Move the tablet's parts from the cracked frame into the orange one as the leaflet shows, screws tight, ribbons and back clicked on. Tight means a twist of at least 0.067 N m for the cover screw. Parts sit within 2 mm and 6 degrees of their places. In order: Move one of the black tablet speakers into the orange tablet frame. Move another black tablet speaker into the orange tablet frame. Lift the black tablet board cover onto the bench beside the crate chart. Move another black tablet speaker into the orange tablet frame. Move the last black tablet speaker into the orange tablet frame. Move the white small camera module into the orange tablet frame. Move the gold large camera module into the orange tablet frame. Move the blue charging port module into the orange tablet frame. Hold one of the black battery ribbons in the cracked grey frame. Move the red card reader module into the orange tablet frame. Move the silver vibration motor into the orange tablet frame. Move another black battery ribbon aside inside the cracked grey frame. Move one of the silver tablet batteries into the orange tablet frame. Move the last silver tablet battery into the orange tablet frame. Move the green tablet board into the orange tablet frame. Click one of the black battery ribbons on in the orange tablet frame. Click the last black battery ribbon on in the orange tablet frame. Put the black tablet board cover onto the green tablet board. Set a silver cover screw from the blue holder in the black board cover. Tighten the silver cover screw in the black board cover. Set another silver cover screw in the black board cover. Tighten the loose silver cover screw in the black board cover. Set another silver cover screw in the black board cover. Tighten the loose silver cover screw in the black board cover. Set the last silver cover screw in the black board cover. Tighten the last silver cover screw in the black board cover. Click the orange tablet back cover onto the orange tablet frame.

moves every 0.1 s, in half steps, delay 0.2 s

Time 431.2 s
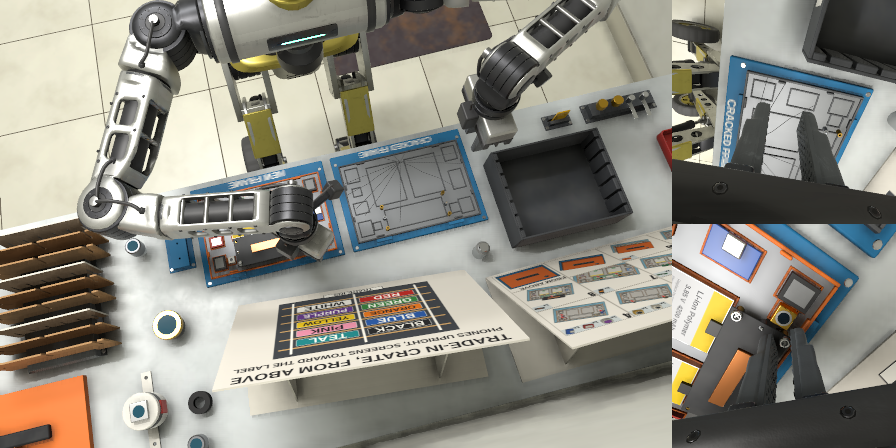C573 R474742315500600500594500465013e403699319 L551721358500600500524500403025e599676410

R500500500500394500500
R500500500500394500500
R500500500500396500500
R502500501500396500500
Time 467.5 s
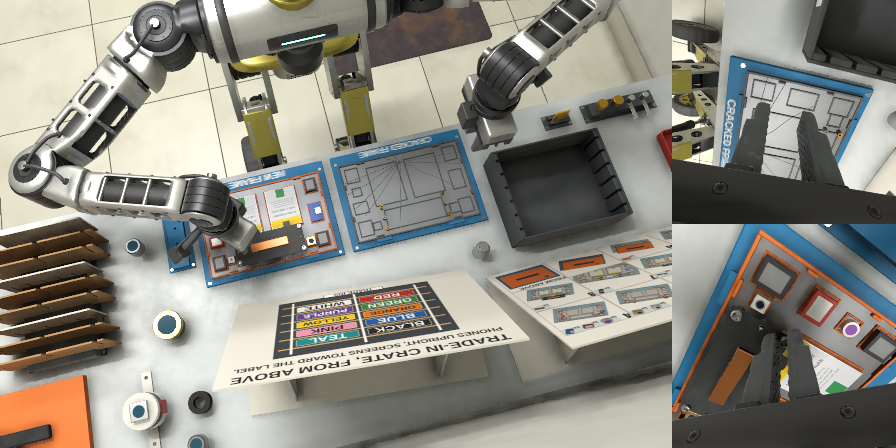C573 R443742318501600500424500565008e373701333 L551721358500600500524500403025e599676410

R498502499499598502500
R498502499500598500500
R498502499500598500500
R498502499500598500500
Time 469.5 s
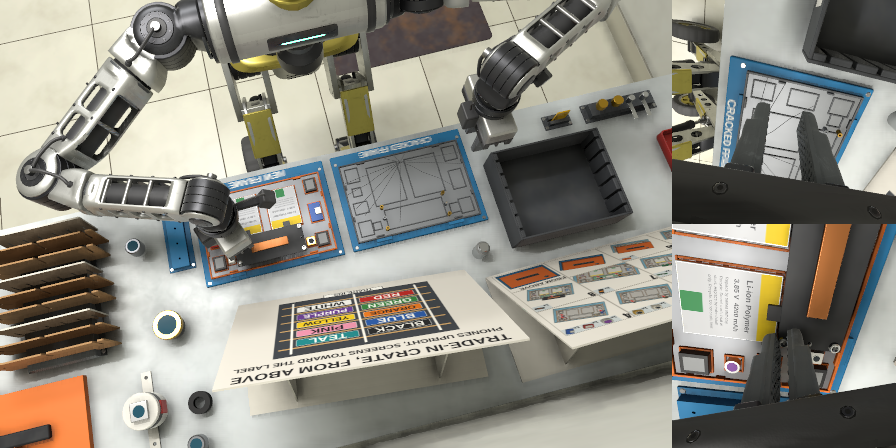C573 R443742318501600500542499409008e374705334 L551721358500600500524500403025e599676410

hold
hold
R500500500500500500505
R498500499
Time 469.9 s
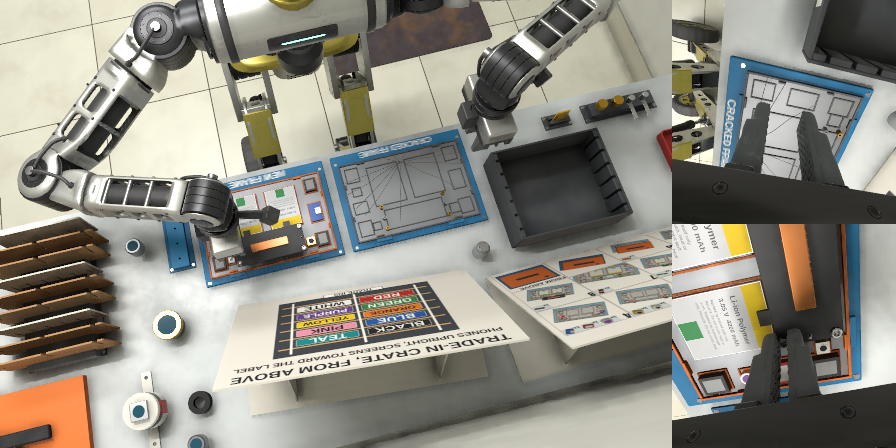C573 R443742318500600500526500404008e375705333 L551721358500600500524500403025e599676410

hold
R500500500500498500500
R500500500500492500500
R500500500500456500500
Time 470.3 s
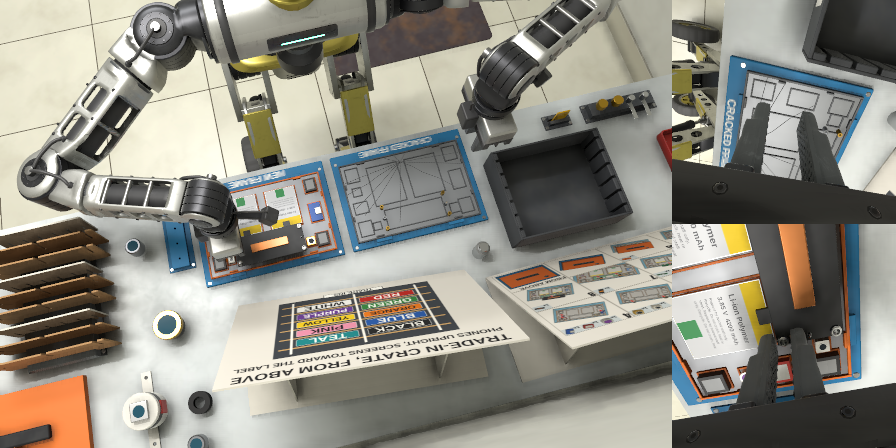C573 R443742318500600500526500404013e374705333 L551721358500600500524500403025e599676410

R500500500500418500500
R500500500500400500500
R500500500500396500500
R501500498500394500500
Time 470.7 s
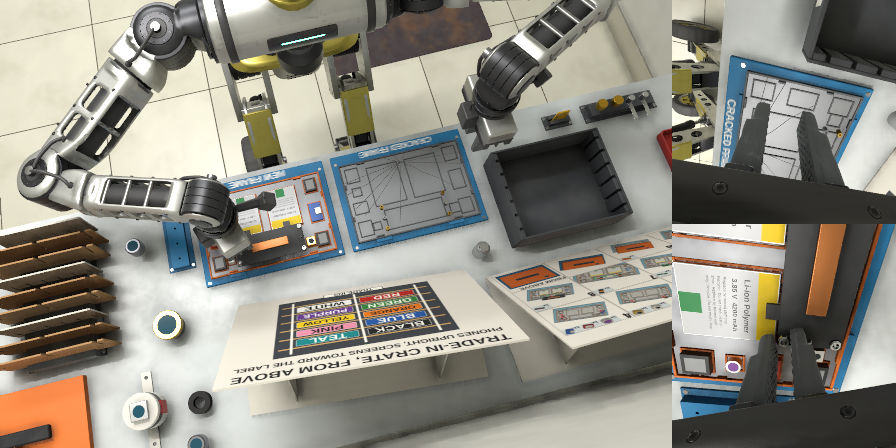C573 R443742318500600500576500435013e374705333 L551721358500600500524500403025e599676410

R501500498500396500500
R500500500500396500500
R500500500500396500500
R502500501500396500500
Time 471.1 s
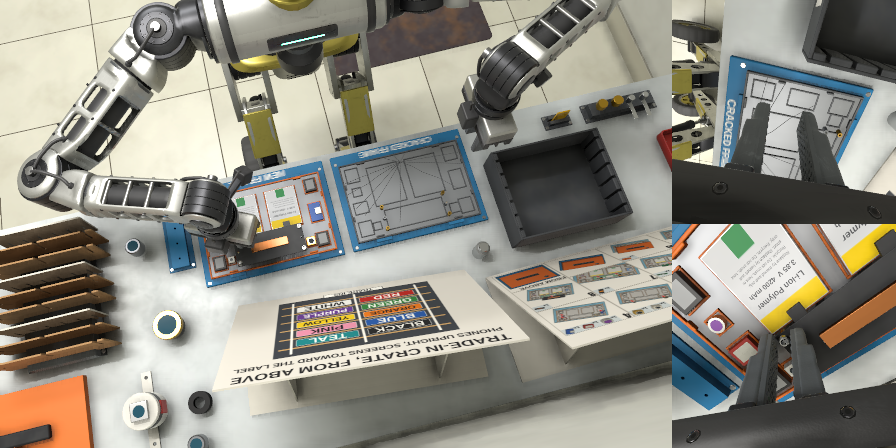C573 R443742317500600500600500497013e375705333 L551721358500600500524500403025e599676410

R502500501500396500500
R500500500500394500500
R500500500501394498500e497492501
R500500500501396498500
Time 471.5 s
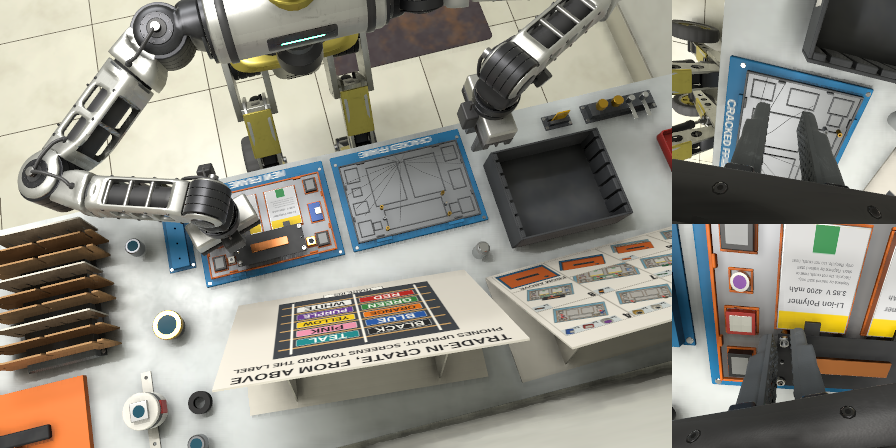C573 R443742318499600500566500575013e375705333 L551721358500600500524500403025e599676410

R500500500500396500500
R500500500500396500500
R500500500500396500500
R500500500500396500500
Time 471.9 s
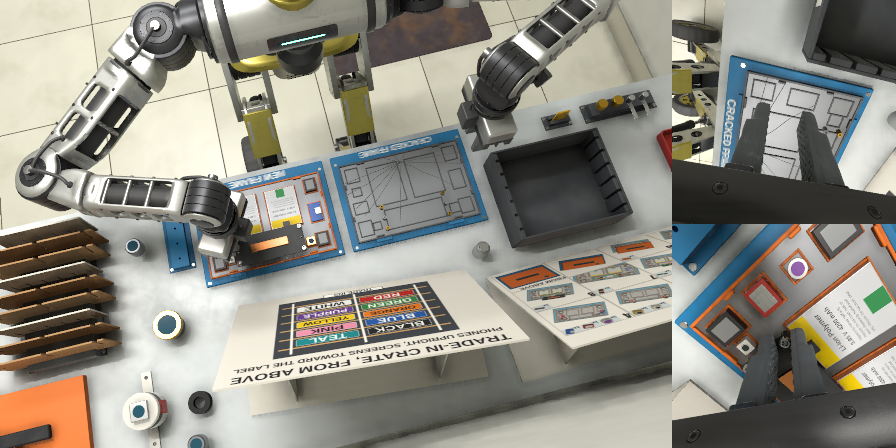C573 R443742317500600500505500600013e375704333 L551721358500600500524500403025e599676410

R498500499500396500500
R498500499500396500500
R500500500500396500500
R502500501500394500500
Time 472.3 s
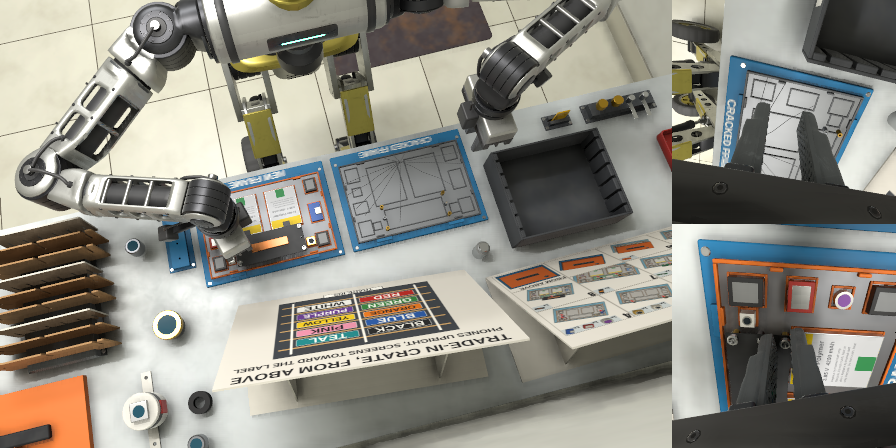C573 R443742317500600500434500575013e374704333 L551721358500600500524500403025e599676410

R502500501500394500500
R500500500500396500500e497492501
R499500502500396500500
R499500502500396500500
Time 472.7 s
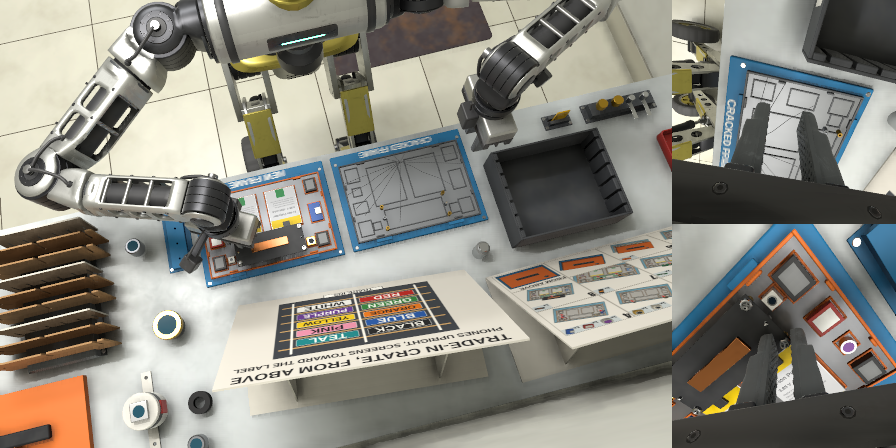C573 R443742317500600500400500507013e374703333 L551721358500600500524500403025e599676410

R500500500500396500500
R498500499500396500500
R498500499500402500500
R500500500500438500500
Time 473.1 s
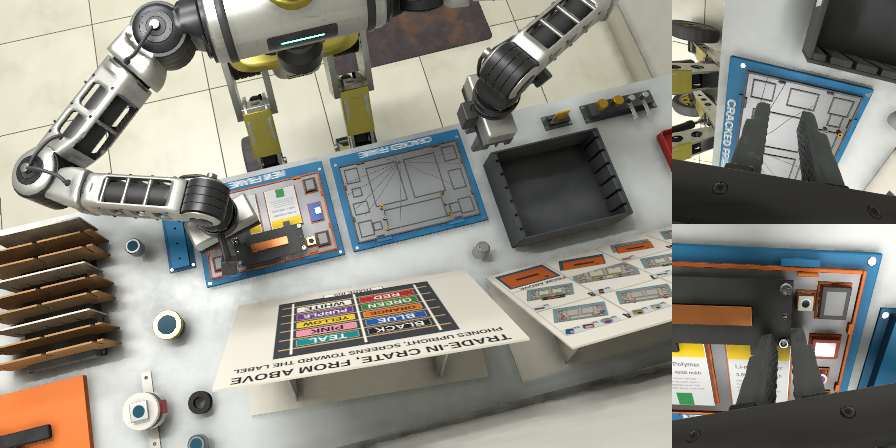C573 R443742318500600500424500435013e374702334 L551721358500600500524500403025e599676410

hold
hold
hold
R500500500500500500487
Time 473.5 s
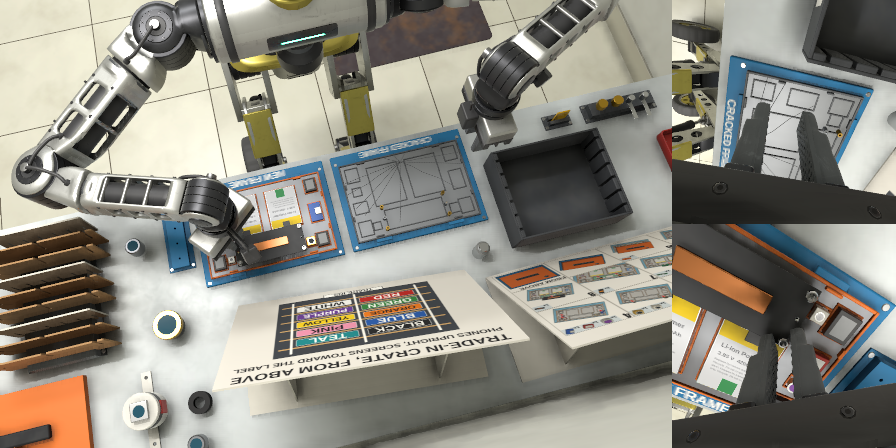C573 R443742318501600500444500417013e374702334 L551721358500600500524500403025e599676410

hold
hold
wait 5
R500500500499522502500
R500500500499564502500
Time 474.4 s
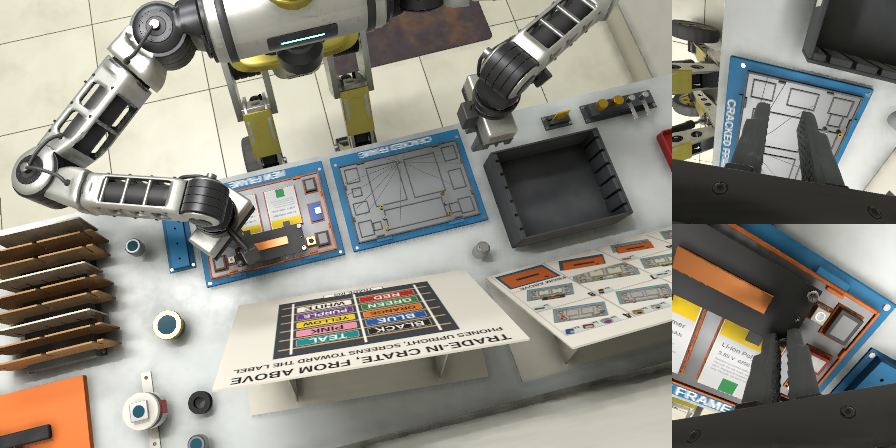C573 R443742318501600500444500417008e374702334 L551721358500600500524500403025e599676410

R500500500500594500500
R498500499500604500500
R498500499500604500500
R498500499500604500500e498494499
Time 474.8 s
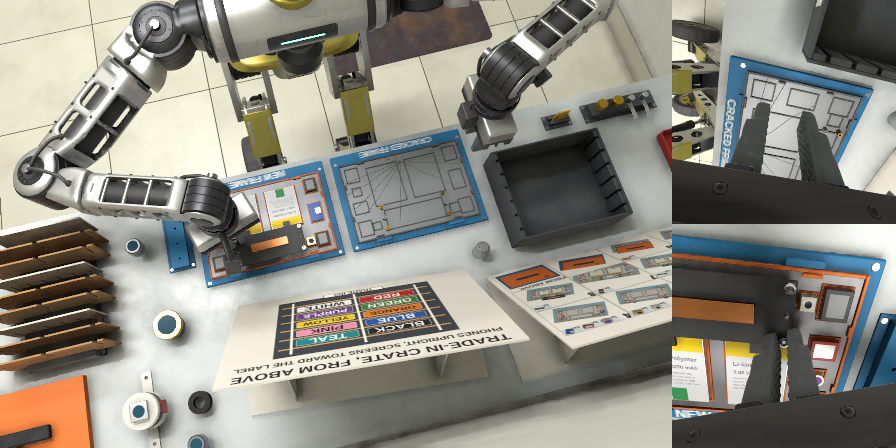C573 R443742318500600500407500463008e374703333 L551721358500600500524500403025e599676410

R498500499500604500500
R498500499500606500500
R498500499500606500500
R498500499500604500500
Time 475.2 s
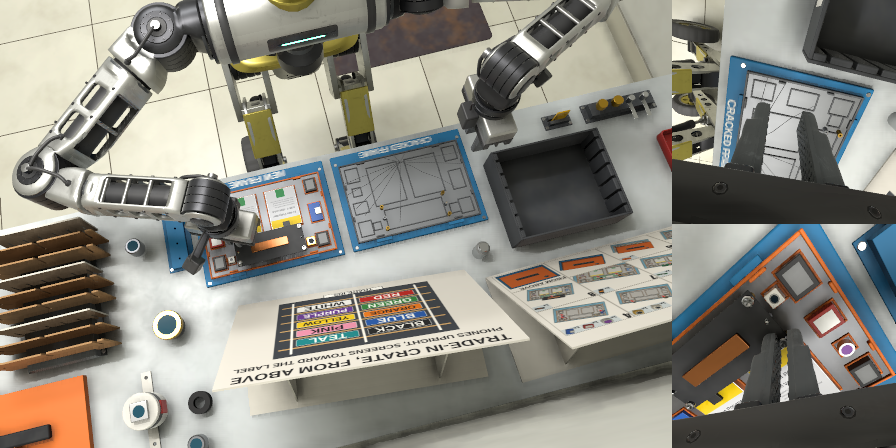C573 R443742318500600500408500538008e374703333 L551721358500600500524500403025e599676410

R498500499499604502500
R498500499499604502500
R498500499500606500500
R498500499500606500500
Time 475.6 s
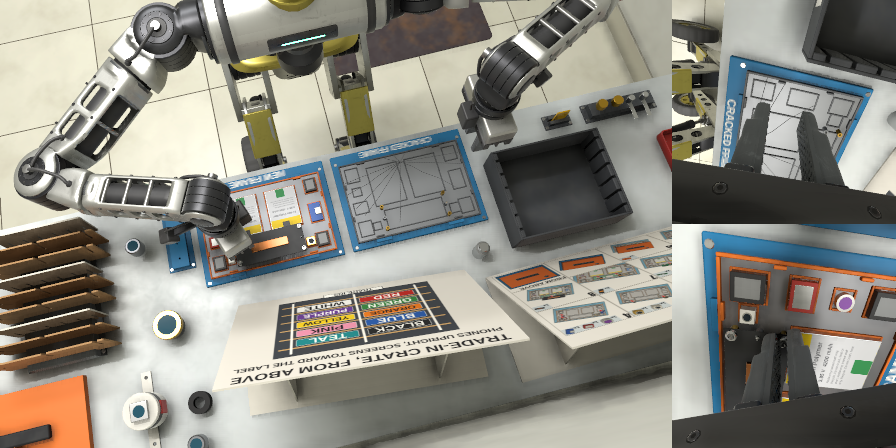C573 R443742318500600500460500592008e374703333 L551721358500600500524500403025e599676410

R498500499500604500500
R498500499500604500500
R498500499500604500500
R498498499499604502500e501496498
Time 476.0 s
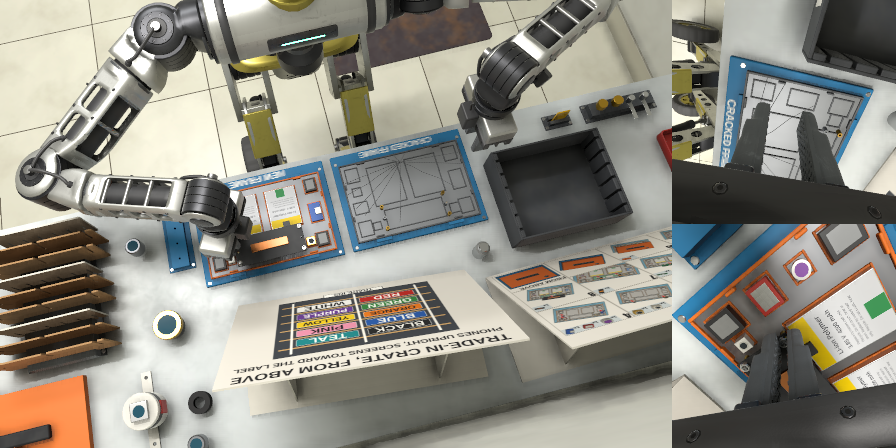C573 R443742318500600500536500593008e374704333 L551721358500600500524500403025e599676410

R498498499501606503500
R498498499502606501500
R498498499500604500500
R498498499499604502500
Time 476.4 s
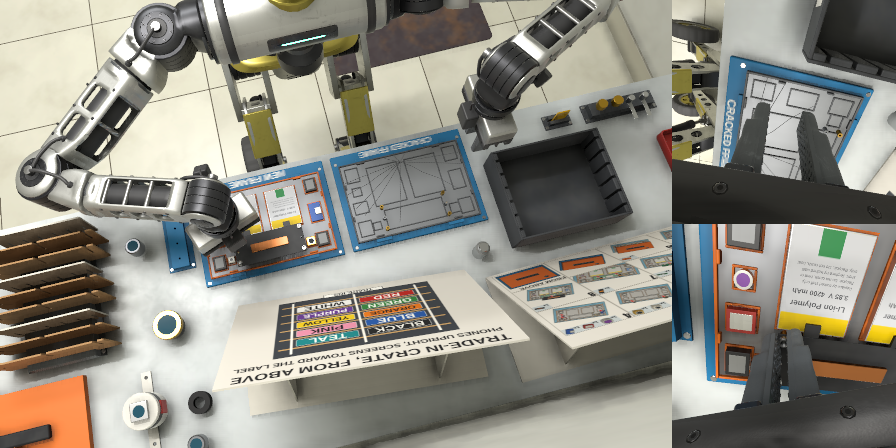C573 R443742318500600501591500541008e374704333 L551721358500600500524500403025e599676410

R498498499499604502500
R498498499500606500500
R500498500500606500500
R500498500500604500500
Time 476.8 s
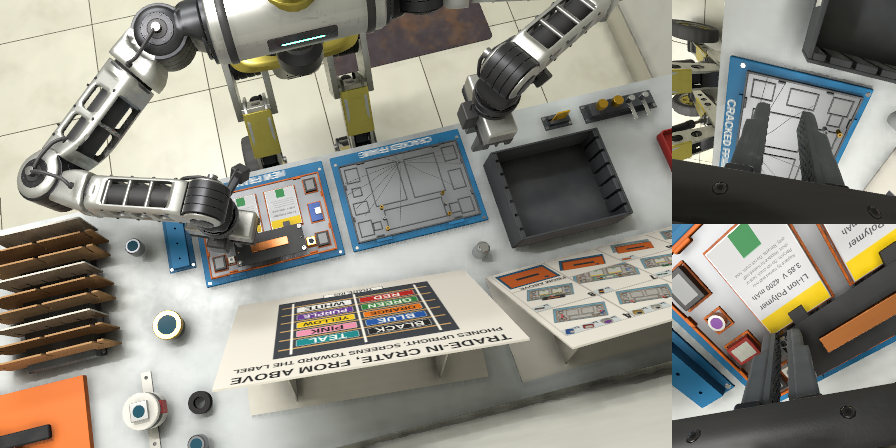C573 R443742318500600500594500466008e374705333 L551721358500600500524500403025e599676410

R500498500500604500500
R500498500500604500500e500494500
R500498500500582500500
R500498500500540500500
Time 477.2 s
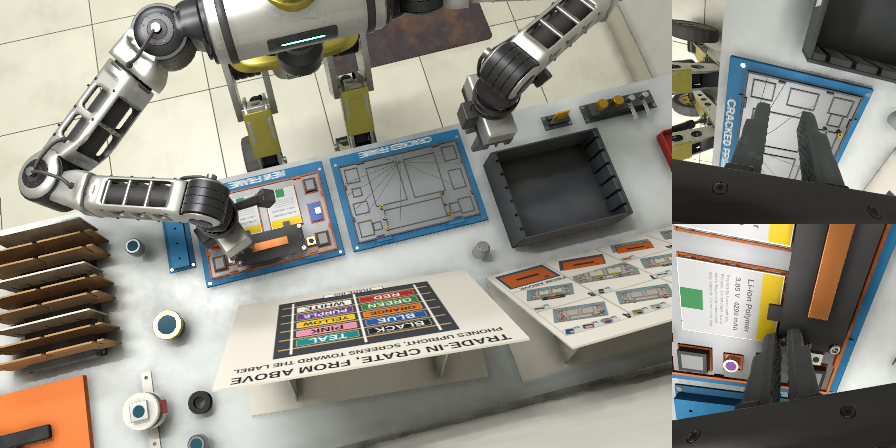C573 R443742318501600500543500410008e374705333 L551721358500600500524500403025e599676410

hold
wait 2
R500498500500500500500
R500498500500500500514
R500498500500500500506
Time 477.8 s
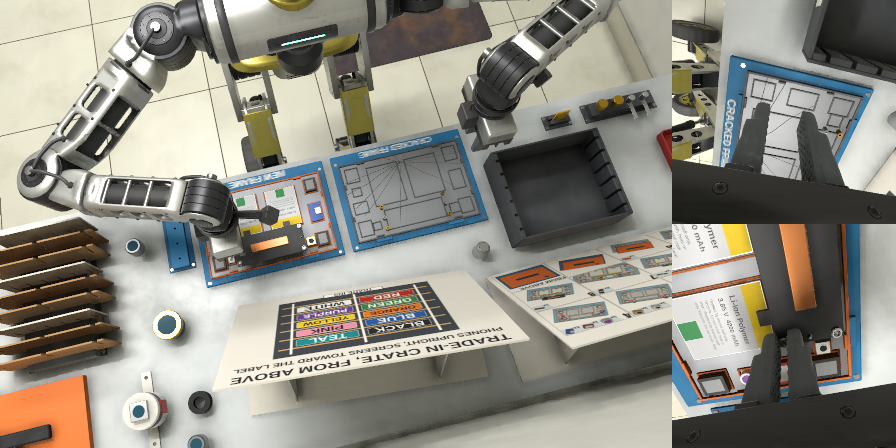C573 R443742318500600500527500404008e374705333 L551721358500600500524500403025e599676410

hold
hold
R500500500500478500500
R498500499500436500500
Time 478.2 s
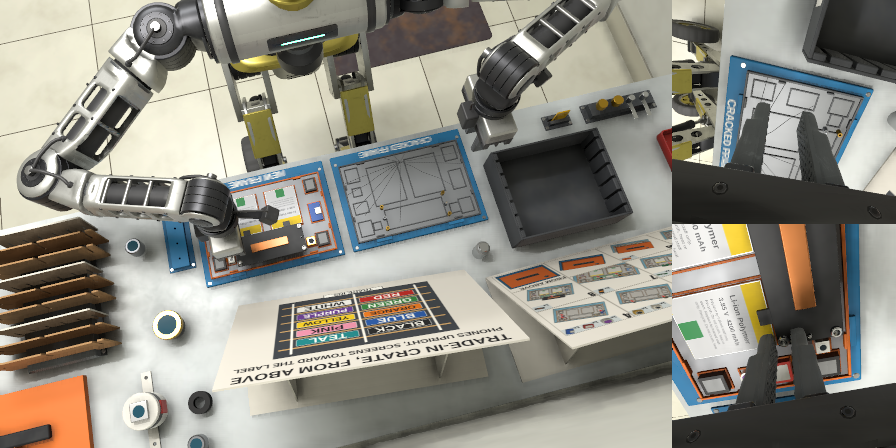C573 R443742318500600500526500404014e374705333 L551721358500600500524500403025e599676410

R498500499500406500500
R500500500500396500500
R502500501500396500500
R500500500500396500500
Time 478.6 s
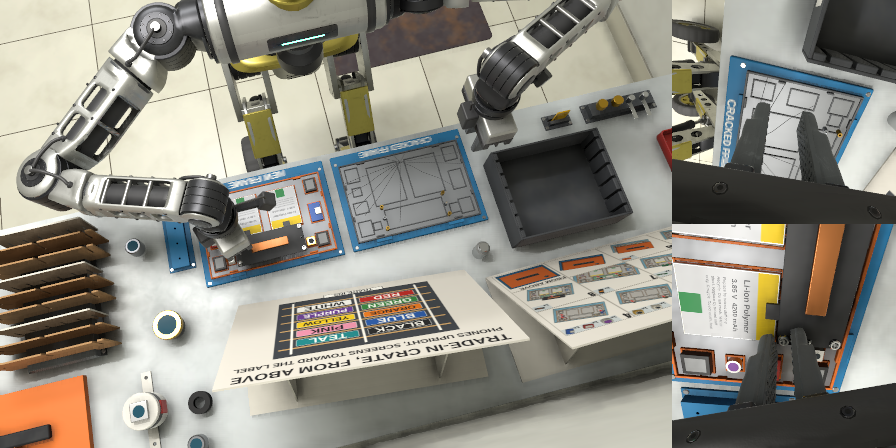C573 R443742318500600500569500428014e374705333 L551721358500600500524500403025e599676410

R500500500500396500500
R500500500500396500500
R500500500500396500500
R500500500498396499500
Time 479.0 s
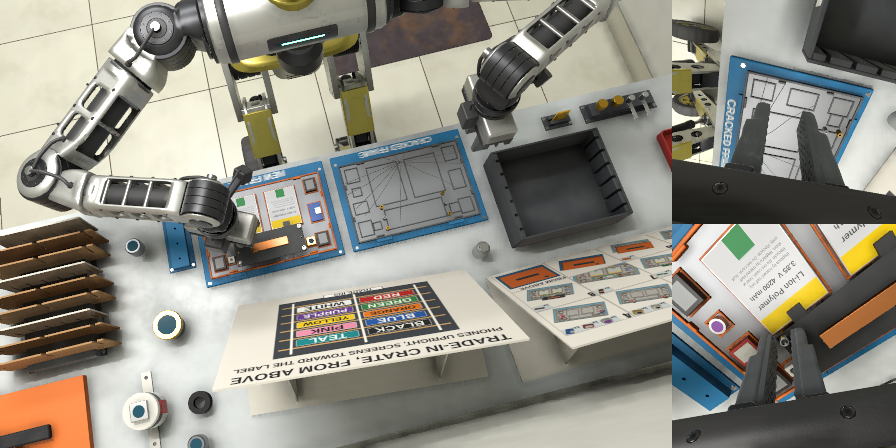C573 R443742318500600501600500497014e375705333 L551721358500600500524500403025e599676410

R500500500498396499500
R500502500500394500500e498492499
R500502500500394500500
R500500500500396500500
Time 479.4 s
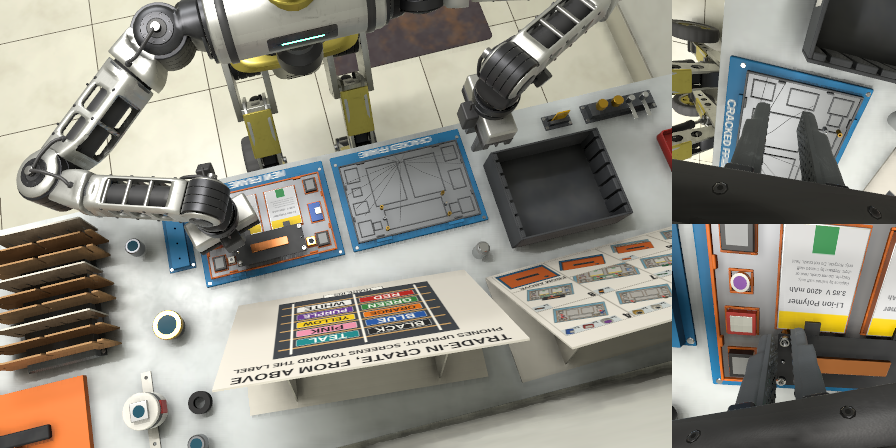C573 R443742318500600500567500575014e374704333 L551721358500600500524500403025e599676410

R500498500500396500500
R500498500500396500500
R500500500500396500500
R500500500500396500500
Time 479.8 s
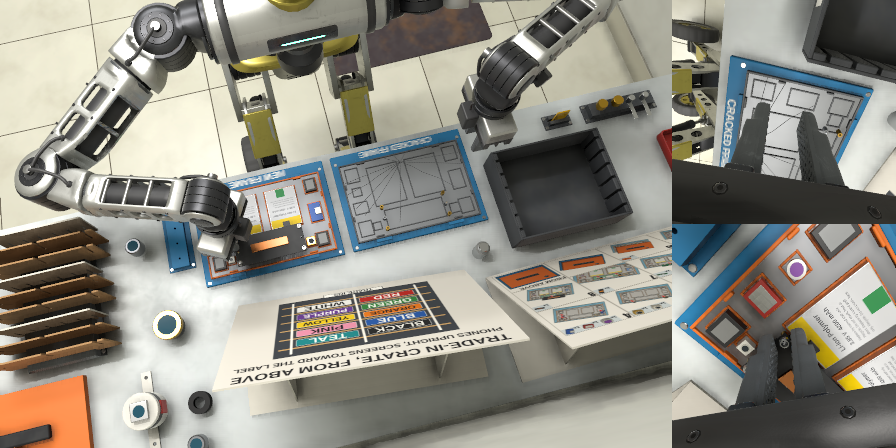C573 R443742318500600500496500600014e374704333 L551721358500600500524500403025e599676410

R500500500500396500500
R500500500500396500500
R500500500500396500500
R500500500500396500500e497492501
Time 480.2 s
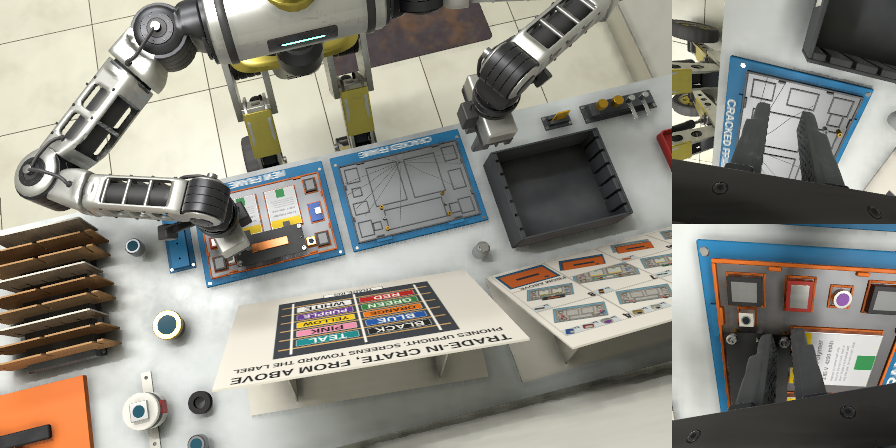C573 R443742318500600500434500575014e374704333 L551721358500600500524500403025e599676410

R500500500500396500500
R500500500500396500500
R500502500500394500500
R500502500500394500500
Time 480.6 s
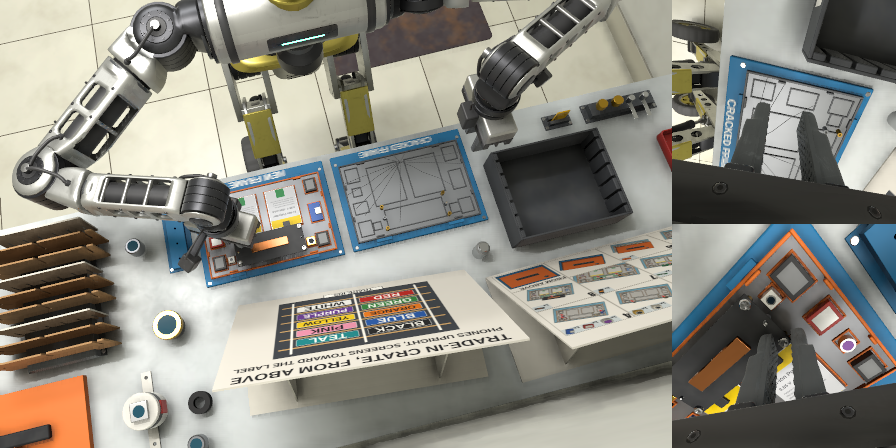C573 R443742318500600500400500508014e374703333 L551721358500600500524500403025e599676410

R498500499500396500500
R498500499500396500500
R500500500500420500500
R500500500499460502500
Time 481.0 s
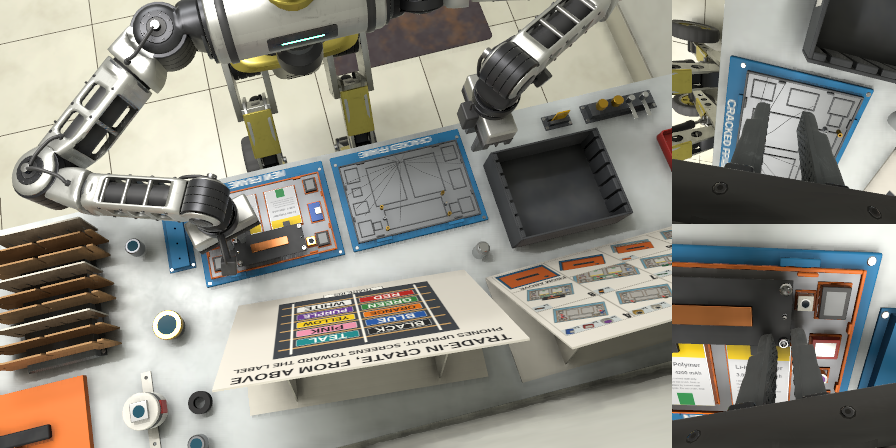C573 R443742318501600500423500436014e374703334 L551721358500600500524500403025e599676410

hold
hold
R500500500500500500486
hold
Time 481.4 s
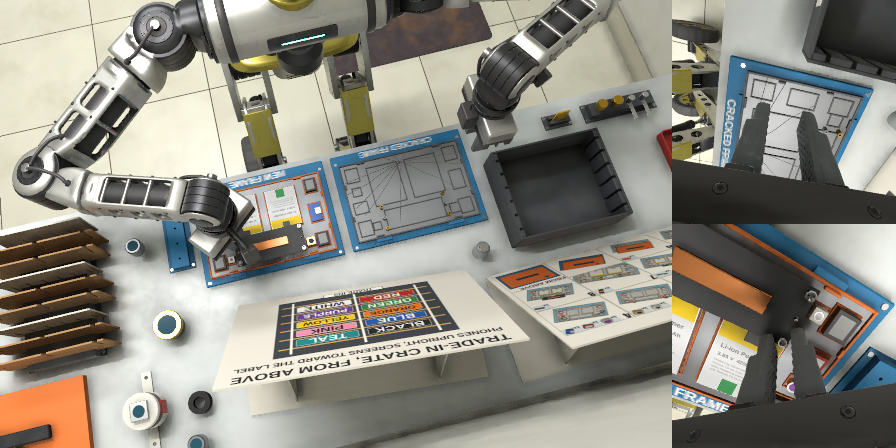C573 R443742318500600500444500417014e374703333 L551721358500600500524500403025e599676410

hold
R498500499
R498500499500508500500
R498500499500544500500
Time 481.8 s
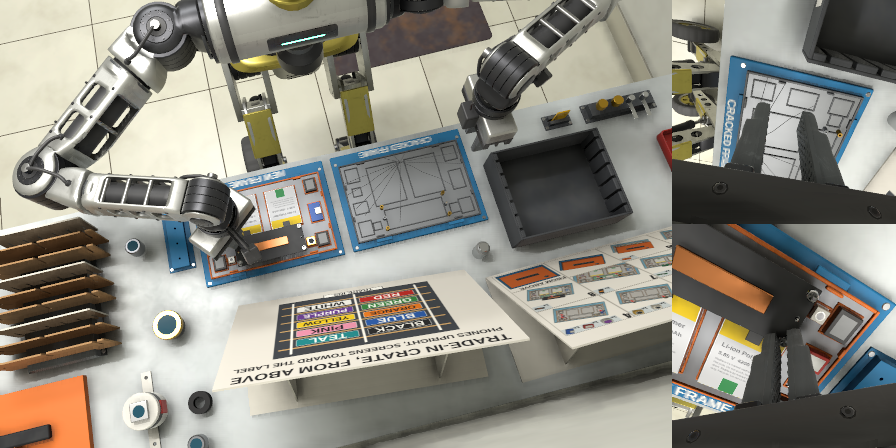C573 R443742318500600500444500417008e374703333 L551721358500600500524500403025e599676410

R498500499500582500500
R498500499500602500500e500496500
R498500499500606500500
R498500499500606500500
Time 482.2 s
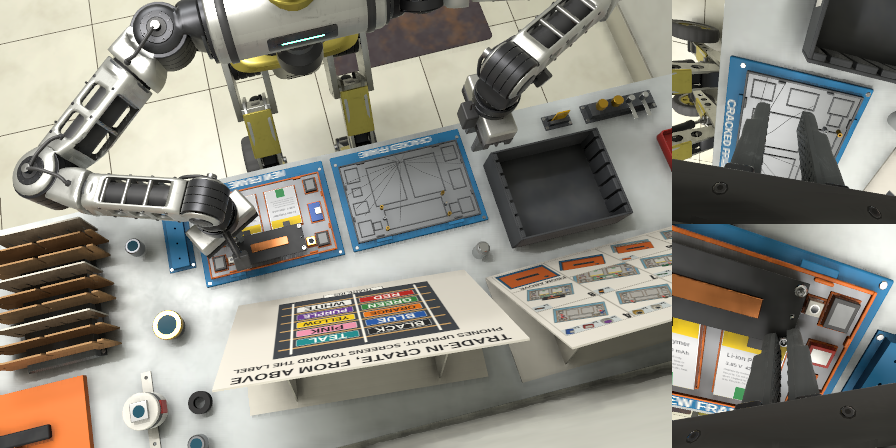C573 R443742318500600500416500445008e374703333 L551721358500600500524500403025e599676410

R498500499499606502500
R498500499499606502500
R498500499500606500500
R498500499500606500500
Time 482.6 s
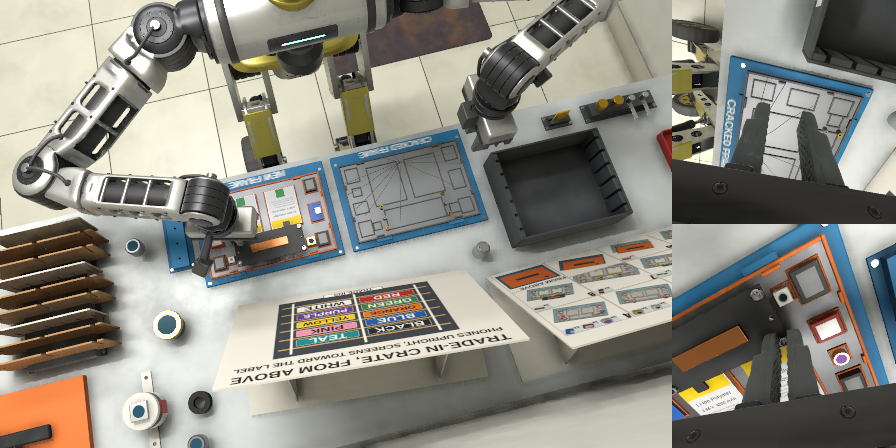C573 R443742318500600500402500520008e374703333 L551721358500600500524500403025e599676410

R498500499500606500500
R498500499499606502500
R498500499499606502500e500496500
R498500499500606500500
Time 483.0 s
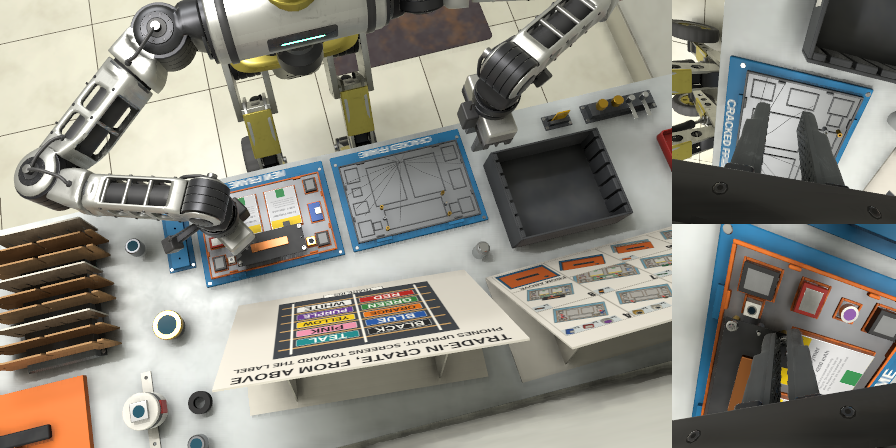C573 R443742318500600500444500583008e374704333 L551721358500600500524500403025e599676410

R498500499500606500500
R498500499502606501500
R498500499502606501500
R498500499500606500500
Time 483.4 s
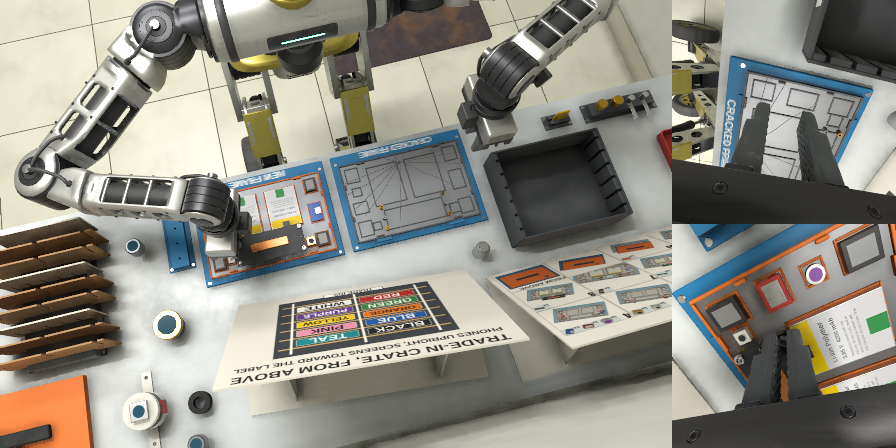C573 R443742318500600500517500598008e374704333 L551721358500600500524500403025e599676410

R498500499499606502500
R498500499499606502500
R498500499500606500500e498496499
R498498499500604500500
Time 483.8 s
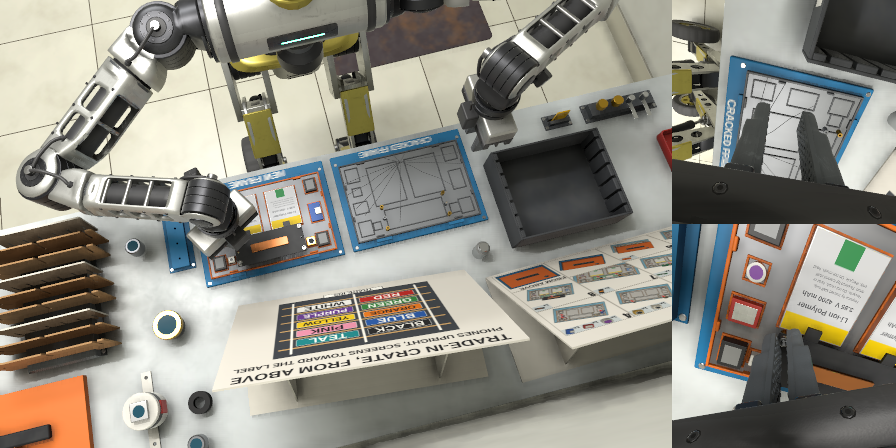C573 R443742318500600500581500558008e375705333 L551721358500600500524500403025e599676410

R500498500500604500500
R499498502500606500500
R499498502500604500500
R499498502500604500500
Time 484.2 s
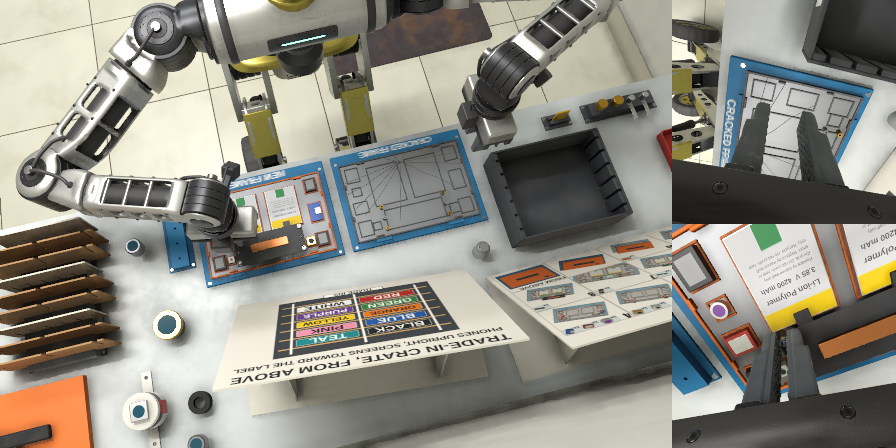C573 R443742318500600500599500484008e374704333 L551721358500600500524500403025e599676410

R500500500500604500500e498484499
R500500500502604501500
R500500500500598500500
R500500500500562500500
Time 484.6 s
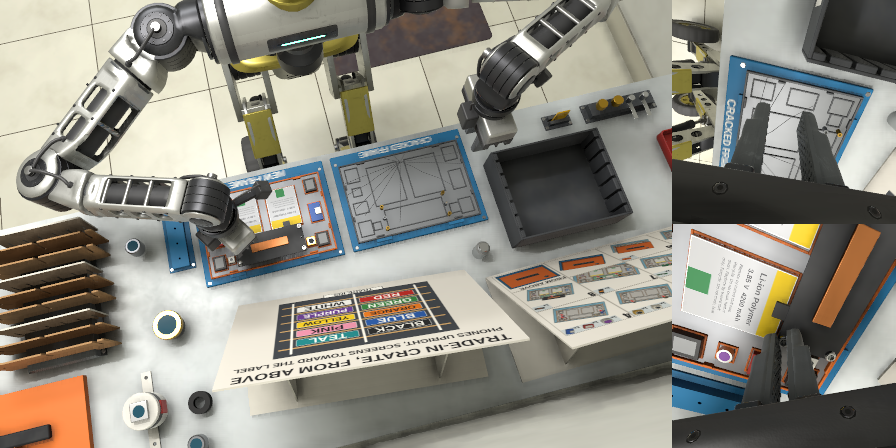C573 R443742318500600500560500420008e374703333 L551721358500600500524500403025e599676410

hold
R500500500500504500500
hold
hold
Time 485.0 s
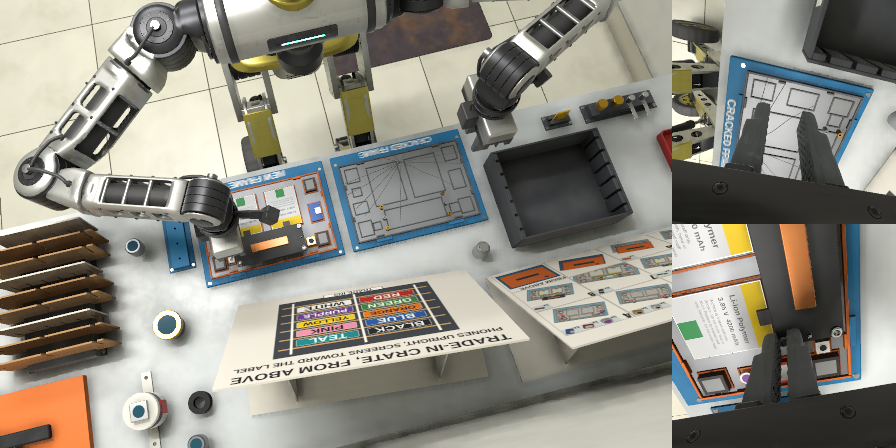C573 R443742318500600500526500404008e374703333 L551721358500600500524500403025e599676410

R500500500500500500514
R500500500500500500506
hold
hold
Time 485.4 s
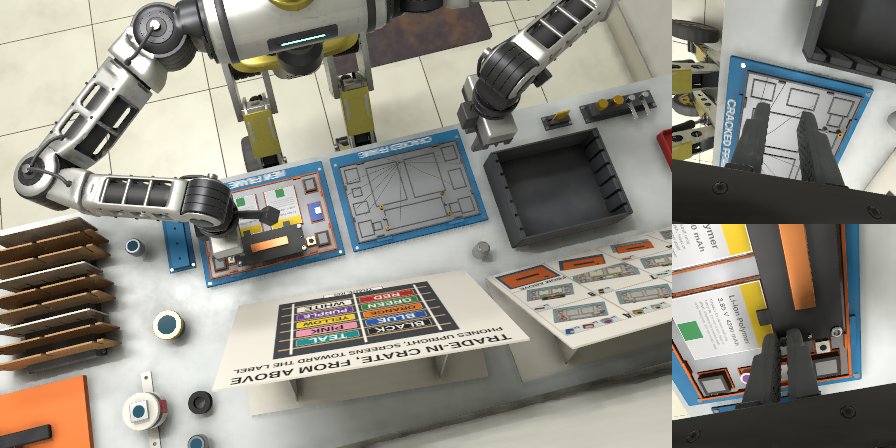C573 R443742318500600500526500403020e374703333 L551721358500600500524500403025e599676410

R500500500500492500500
R500500500500456500500
R500500500500418500500e497492501
R500500500500400500500
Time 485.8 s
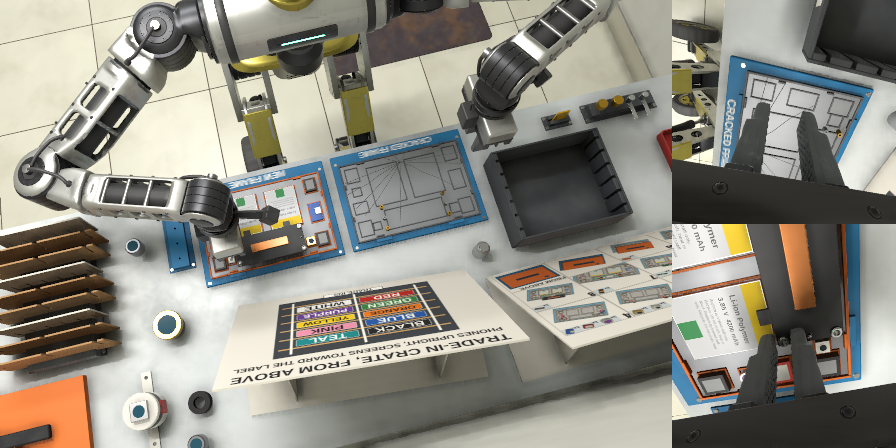C573 R443742318500600500539500408014e374703333 L551721358500600500524500403025e599676410

R500500500500396500500
R500502500500394500500
R500500500500394500500
R500500500500396500500
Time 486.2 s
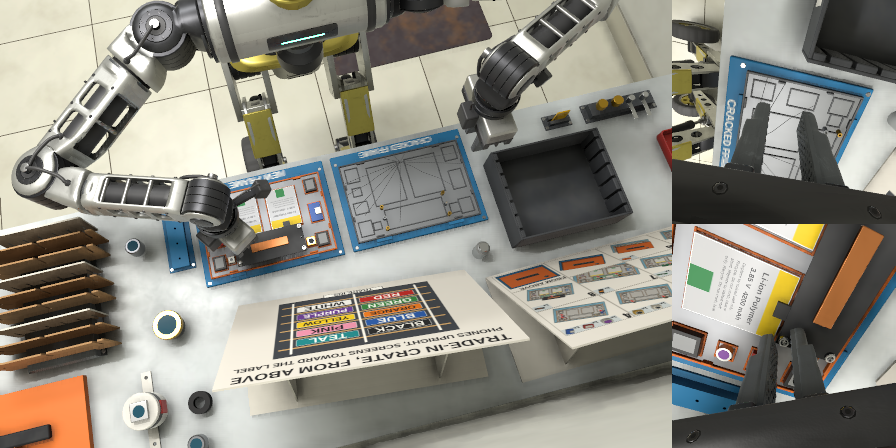C573 R443742318500600500587500451014e374702333 L551721358500600500524500403025e599676410

R500500500500396500500
R500500500500396500500
R500500500500396500500
R500500500500396500500
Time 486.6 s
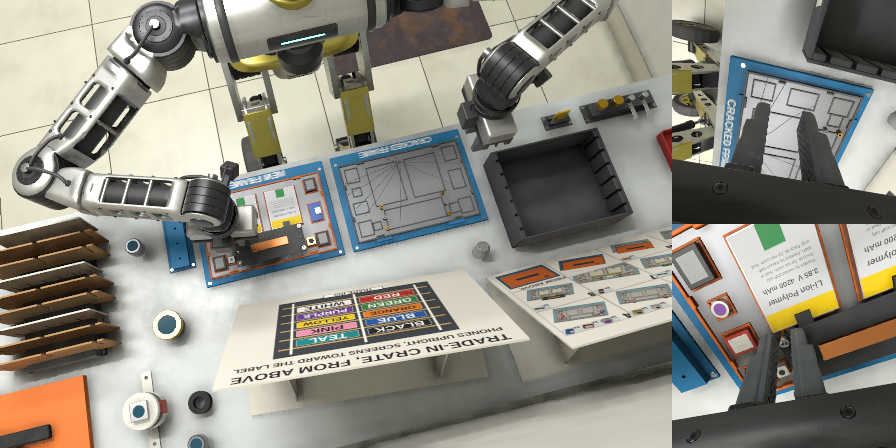C573 R443742318500600500597500526014e374702333 L551721358500600500524500403025e599676410

R500500500500396500500
R500500500500394500500e498492499
R500500500500394500500
R498500499500396500500
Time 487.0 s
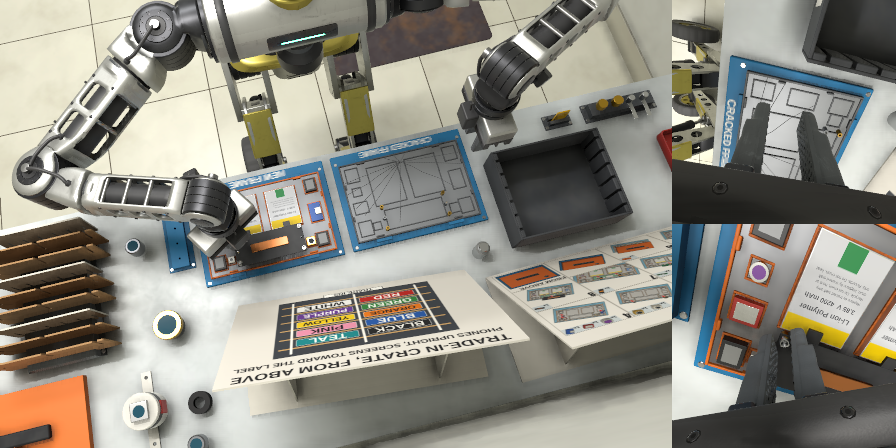C573 R443742318500600500551500586014e374702333 L551721358500600500524500403025e599676410

R500500500500396500500
R500500500500396500500
R500500500500396500500
R500500500500396500500
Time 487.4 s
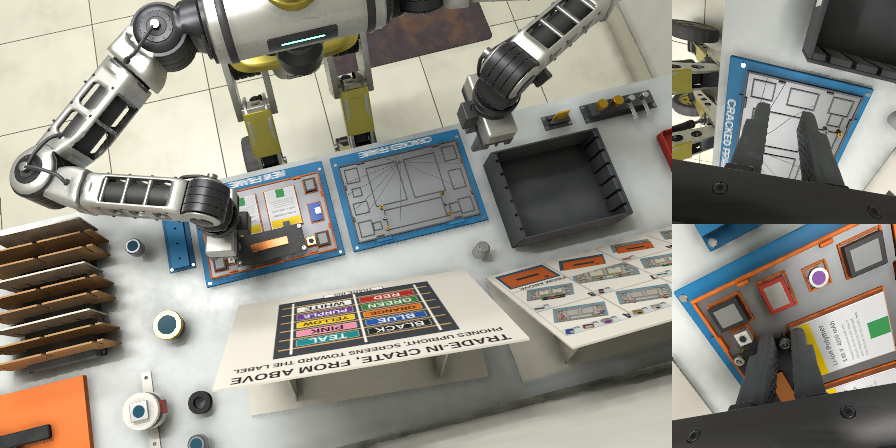C573 R443742318500600500476500597014e374701333 L551721358500600500524500403025e599676410

R500500500500394500500
R502500501500394500500
R500500500500396500500e500492500
R500500500500396500500
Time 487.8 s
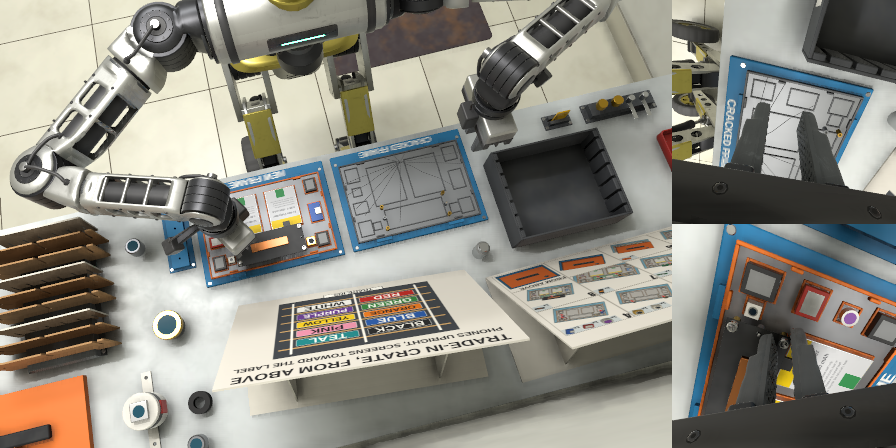C573 R443742318500600500415500552014e374702333 L551721358500600500524500403025e599676410

R500500500500396500500
R500500500500396500500
R500498500499396502500
R500500500499396502500
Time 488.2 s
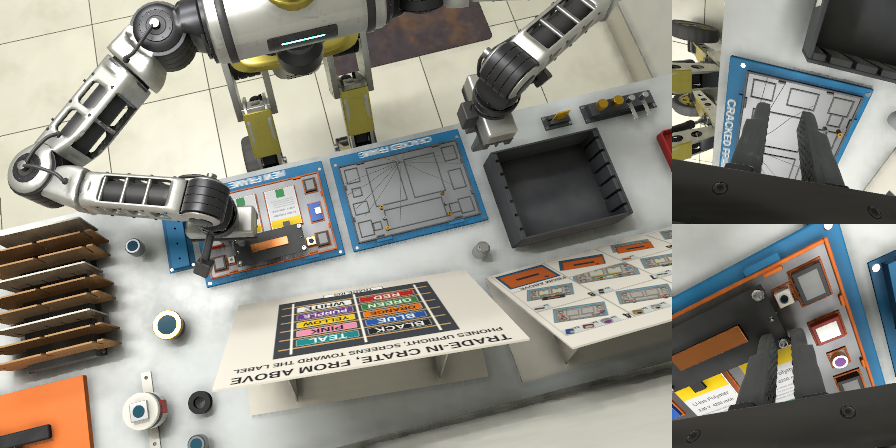C573 R443742318501600500402500478014e373701333 L551721358500600500524500403025e599676410

R500500500500402500500
R500500500500438500500
R500500500500476500500
hold
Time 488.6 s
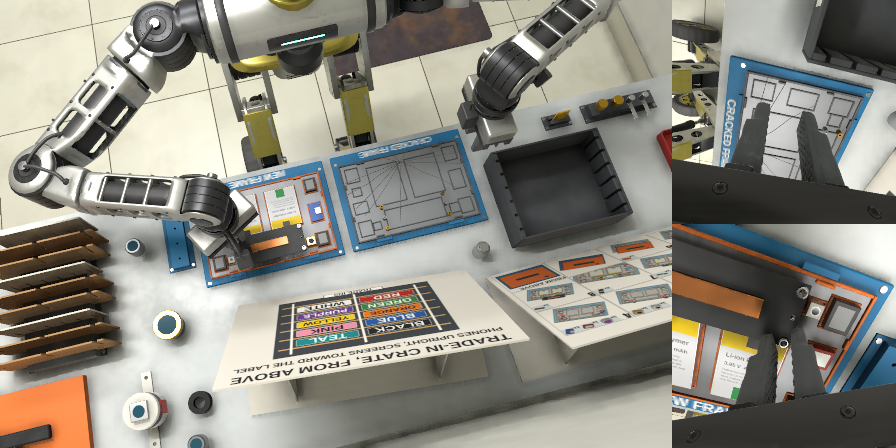C573 R443742318500600500441500419014e373701333 L551721358500600500524500403025e599676410

hold
R500500500500502500487
hold
hold
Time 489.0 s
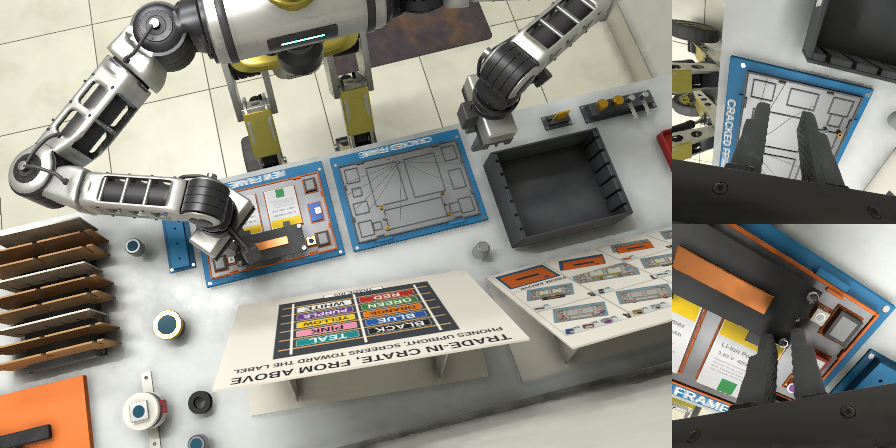C573 R443742318500600500445500417014e373701333 L551721358500600500524500403025e599676410

hold
R498500499500508500500
R498500499500542500500
R498500499500582500500
